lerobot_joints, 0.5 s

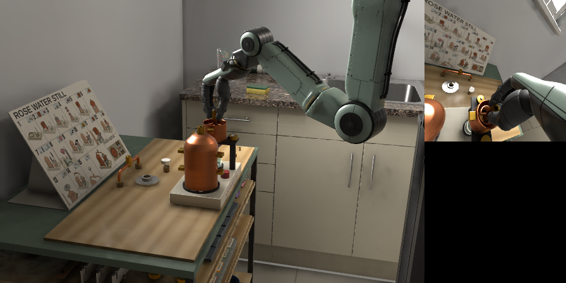R joints 25 -5 128 -6 -83 9, 486 -191 1076, 5 -2 -100, 82 -57 5, 9, tips 20 42 149, 31 70 150, 9 70 150, -14 52 68. Torso joints 838. Base. Camera 137 1228 1504, 23 -91 -33, -97 -25 1
{"j1.pos": 25.2, "j2.pos": -4.7, "j3.pos": 127.9, "j4.pos": -5.6, "j5.pos": -83.5, "j6.pos": 8.9, "grip.pos": 8, "thumb_x.pos": 19.6, "thumb_y.pos": 41.7, "thumb_z.pos": 148.6, "index_x.pos": 30.6, "index_y.pos": 70.4, "index_z.pos": 150.3, "middle_x.pos": 8.6, "middle_y.pos": 69.8, "middle_z.pos": 149.7, "ring_x.pos": -13.5, "ring_y.pos": 52.0, "ring_z.pos": 67.8, "t1.pos": 837.6, "forward.pos": 0.0, "left.pos": 0.0, "turn_left.pos": 0.0}

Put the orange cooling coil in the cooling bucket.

{"j1.pos": 25.2, "j2.pos": -5.0, "j3.pos": 127.3, "j4.pos": -5.6, "j5.pos": -82.6, "j6.pos": 9.0, "grip.pos": 0, "thumb_x.pos": 19.6, "thumb_y.pos": 45.2, "thumb_z.pos": 147.6, "index_x.pos": 30.1, "index_y.pos": 67.9, "index_z.pos": 149.3, "middle_x.pos": 8.6, "middle_y.pos": 68.2, "middle_z.pos": 149.2, "ring_x.pos": -13.5, "ring_y.pos": 51.4, "ring_z.pos": 67.8, "t1.pos": 837.6, "forward.pos": 0.0, "left.pos": 0.0, "turn_left.pos": 0.0}
